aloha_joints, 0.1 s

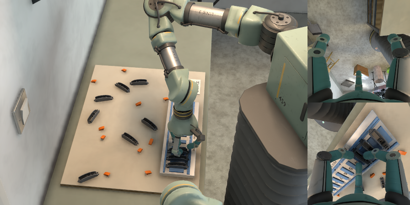R joints 90 47 -126 134 -137 70 -93, 327 -196 864, 1 10 -99, 97 -23 -1, 26, tips 0 -21 133, 18 11 133, -18 11 133. L joints 106 47 -97 92 -117 116 -84, 522 292 1105, 0 0 -100, 0 -100 0, 142, tips 0 82 147, 71 -41 147, -71 -41 147. Torso joints 420. Base. Camera 722 750 2113, -21 -67 -71, -95 31 -1
[1.859, 0.828, -1.701, 1.610, -2.046, 2.016, -1.464, 1.00, 0.000, 0.082, 0.147, 0.071, -0.041, 0.147, -0.071, -0.041, 0.147, 1.574, 0.828, -2.195, 2.347, -2.393, 1.219, -1.617, 0.18, 0.000, -0.021, 0.133, 0.018, 0.011, 0.133, -0.018, 0.011, 0.133, 0.420, 0.000, 0.000, 0.000]

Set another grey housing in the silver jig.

[1.859, 0.827, -1.701, 1.610, -2.046, 2.016, -1.464, 1.00, 0.000, 0.082, 0.147, 0.071, -0.041, 0.147, -0.071, -0.041, 0.147, 1.626, 0.858, -2.171, 2.291, -2.274, 1.241, -1.638, 0.18, 0.000, -0.021, 0.133, 0.018, 0.011, 0.133, -0.018, 0.011, 0.133, 0.420, 0.000, 0.000, 0.000]
